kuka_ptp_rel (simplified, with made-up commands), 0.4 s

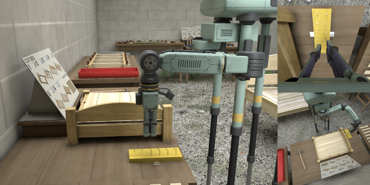R joints -102 96 86 102 -97 -93 0, 542 390 112, 0 -1 -100, 0 100 -1, 16. Torso joints 599. Base. Camera 645 1261 489, -7 -96 -26, -100 8 -1

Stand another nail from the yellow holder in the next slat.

PTP_REL {A1 -0.04, A2 -0.57, A3 1.75, A4 -0.72, A5 0.95, A6 1.52, A7 0.93}
SET_torso({t1 -3.0})
